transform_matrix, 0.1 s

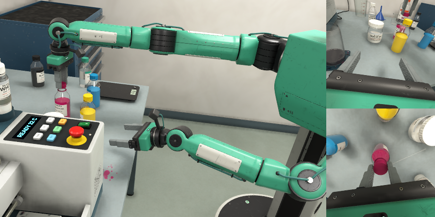R 662 -747 158, 0 -1 -100, 82 58 -1, 33. L 616 -415 92, 45 -86 -25, -89 -46 1, 96. Camera 1129 266 650, -64 -62 -46, -73 67 11
right matrix: -0.576 0.817 -0.001 0.662 0.817 0.576 -0.011 -0.747 -0.008 -0.007 -1.000 0.158; gripper: 0.033
left matrix: 0.127 -0.886 0.445 0.616 -0.219 -0.463 -0.859 -0.415 0.967 0.012 -0.253 0.092; gripper: 0.096

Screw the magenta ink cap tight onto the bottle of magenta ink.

right matrix: -0.576 0.817 -0.010 0.662 0.817 0.576 -0.010 -0.746 -0.002 -0.014 -1.000 0.158; gripper: 0.000
left matrix: 0.127 -0.886 0.445 0.616 -0.219 -0.463 -0.859 -0.414 0.967 0.012 -0.253 0.092
